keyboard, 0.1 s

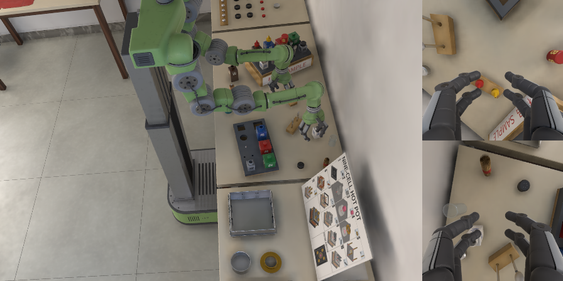R 302 1516 1056, 5 98 -20, -96 -1 -28, 45, tips 18 -31 147, 18 30 147, -18 31 147, -18 -30 146. L 181 1502 1318, 0 100 0, -82 0 58, 42, tips 18 29 147, 18 -29 147, -18 -29 147, -18 29 147. Base. Camera 1612, -9 82 57, 99 11 0

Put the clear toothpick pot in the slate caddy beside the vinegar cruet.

R> d16 f1 w2 k1 q9
